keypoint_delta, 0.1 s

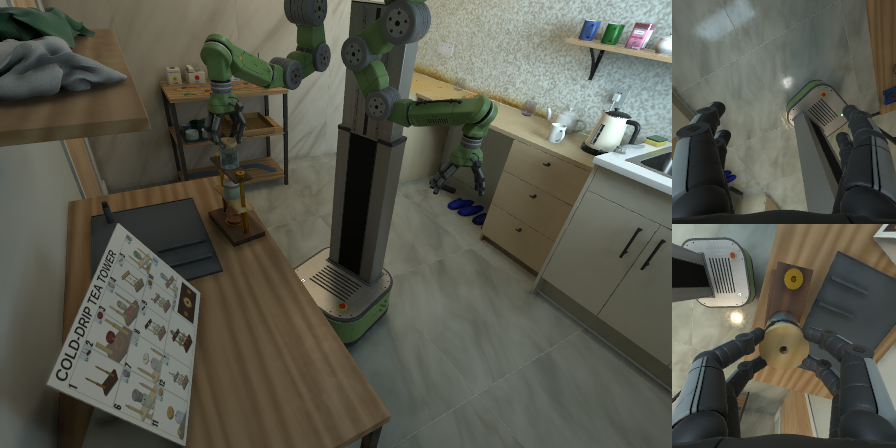R -312 459 1091, 0 100 -1, -64 -1 -77, 40, tips 19 -28 146, 18 28 146, -18 28 146, -18 -28 146. L 429 554 1036, 0 100 0, -100 0 -4, 126, tips 18 74 147, 18 -74 147, -18 -74 147, -18 74 147. Base. Camera 791, 4 57 82, 100 -7 0

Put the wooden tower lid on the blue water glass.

R500506500490499488510499511t500509498i501485496m501485496r501516496 L500500500 B500500500
